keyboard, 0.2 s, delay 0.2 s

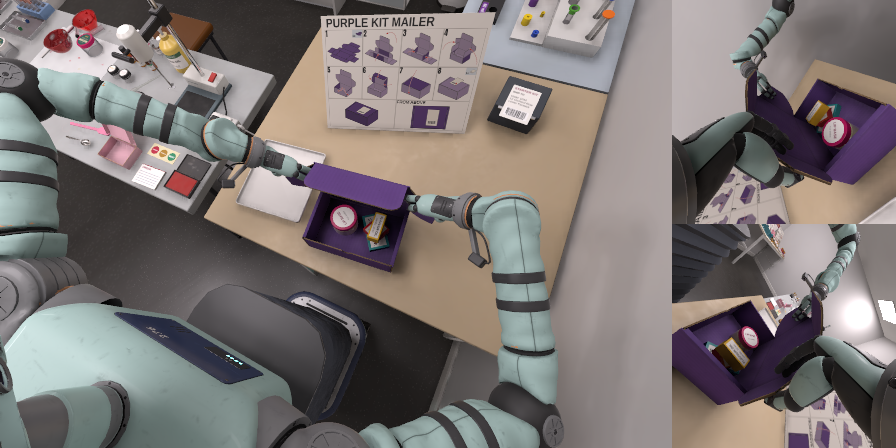R 105 629 237, -9 95 30, -91 -21 37, 27, tips 11 16 105, 17 53 105, 4 59 106. L -162 629 334, 28 94 16, -92 22 32, 27, tips 10 -16 105, 18 -54 106, 3 -57 106. Base. Camera 1623, -12 94 32, 99 13 0

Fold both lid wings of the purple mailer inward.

R> a10 s4 i7 e4 l3 x11 thumb 0 -2 0 index 0 -3 0 middle 0 3 1 L> d5 s9 i7 q4 l3 x12 thumb 0 3 0 index 0 4 0 middle 0 -2 0
